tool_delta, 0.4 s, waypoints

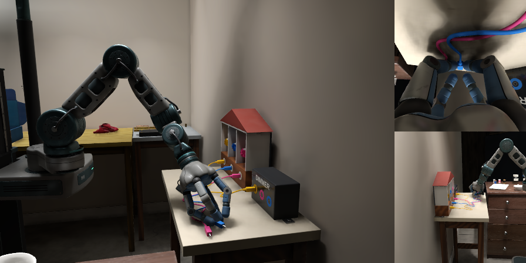R 51 345 701, 45 70 -55, 86 -50 7, 23, tips 0 -21 157, 21 0 157, 0 21 157, -22 0 157. Base. Camera 371, 0 17 99, 100 0 0

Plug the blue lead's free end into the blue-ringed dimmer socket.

R503497504500500500494t500499500i502500500m500493500r506500500
